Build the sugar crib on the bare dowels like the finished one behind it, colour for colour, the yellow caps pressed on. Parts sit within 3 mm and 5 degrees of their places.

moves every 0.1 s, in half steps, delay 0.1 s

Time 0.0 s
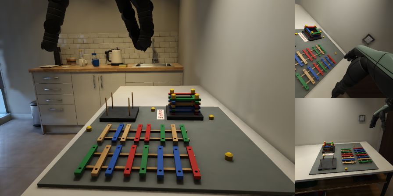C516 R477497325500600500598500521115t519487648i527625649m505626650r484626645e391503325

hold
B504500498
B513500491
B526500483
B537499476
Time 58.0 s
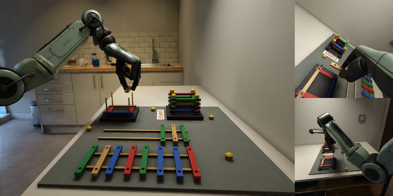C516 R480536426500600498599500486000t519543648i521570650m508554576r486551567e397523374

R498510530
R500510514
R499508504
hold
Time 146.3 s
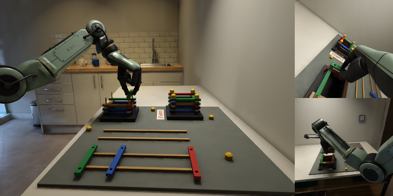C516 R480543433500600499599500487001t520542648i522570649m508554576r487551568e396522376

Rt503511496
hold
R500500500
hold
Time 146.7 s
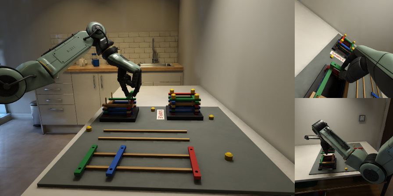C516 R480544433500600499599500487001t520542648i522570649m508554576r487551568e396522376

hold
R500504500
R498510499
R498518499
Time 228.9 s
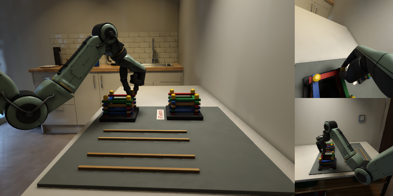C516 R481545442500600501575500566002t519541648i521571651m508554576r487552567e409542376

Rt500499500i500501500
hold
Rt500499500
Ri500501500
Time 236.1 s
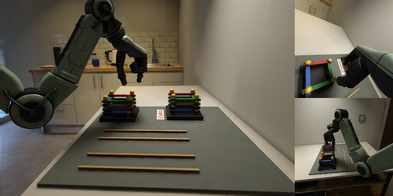C516 R483529421501600500575499566031t520522648i520591650m508553590r487548580e416539372

R509492399502500497500
R506492400505502493500
R505492404503502492500
R505494419503502492500
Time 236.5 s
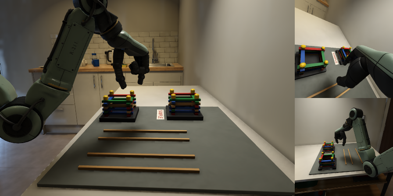C516 R484527399505600503576494565031t520521648i520591650m508553590r487548580e417542360

R505496436502502494500
R505498457500500500500
R505500479498498503500
hold
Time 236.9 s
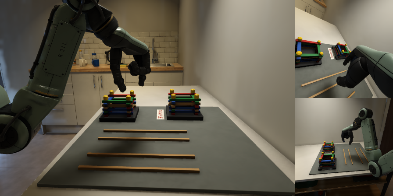C516 R485526387508600505576491565031t520522648i520591650m508553590r487548580e416544351

hold
hold
hold
hold
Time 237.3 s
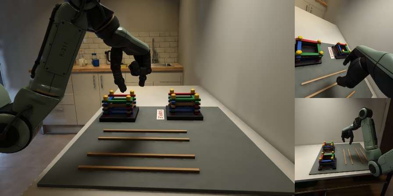C516 R486526386507600504576492565031t520522648i520591650m508553590r487548580e417544351

hold
hold
hold
hold
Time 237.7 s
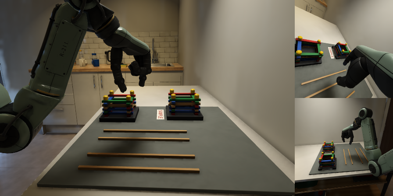C516 R486526387507600504576492565031t520522648i520591650m508553590r487548580e417544351

hold
hold
hold
hold
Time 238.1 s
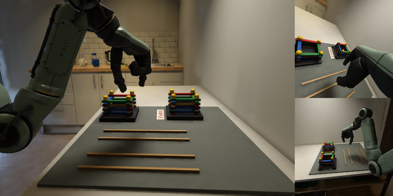C516 R486526387507600504576492565031t520522648i520591650m508553590r487548580e417544351

done
